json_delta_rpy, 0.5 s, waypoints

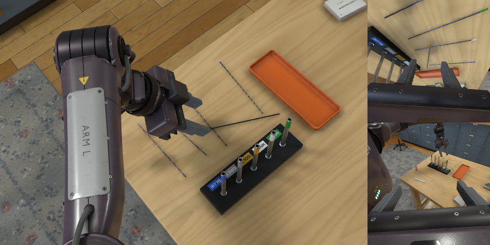R 298 -114 328, 9 92 -39, 100 -8 5, 110. L 496 452 68, 18 -56 -81, 95 31 -1, 48. Camera 145 380 750, 44 13 -89, 11 -99 -9

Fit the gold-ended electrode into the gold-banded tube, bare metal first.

{"right": {"position": {"x": -1.6, "y": 1.1, "z": -2.5}, "rotation": {"roll": -0.3, "pitch": -0.2, "yaw": 0.2}}, "left": {"position": {"x": 3.1, "y": -8.0, "z": -22.7}, "rotation": {"roll": 1.0, "pitch": 0.1, "yaw": -0.3}, "grip": 0.12}}
